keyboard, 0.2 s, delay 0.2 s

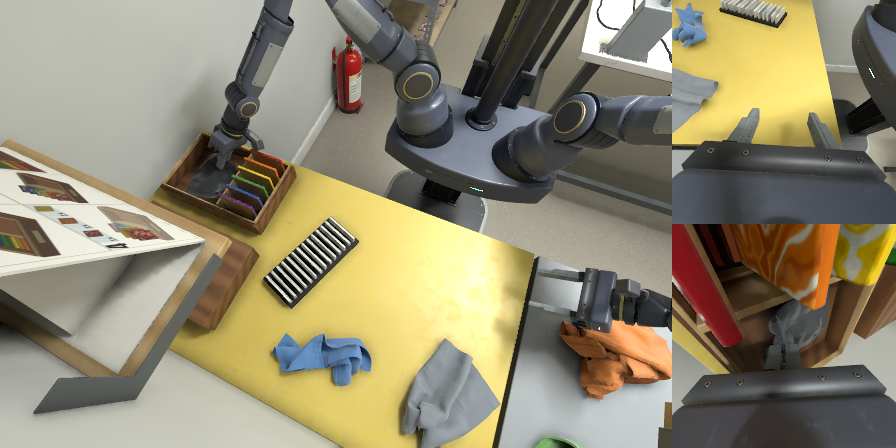R -368 757 551, -50 83 -26, -38 -48 -79, 3. L 415 696 157, -70 62 36, 46 0 89, 70. Base. Camera 801, -4 91 42, 100 4 0

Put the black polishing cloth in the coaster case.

R> d1 f1 w2
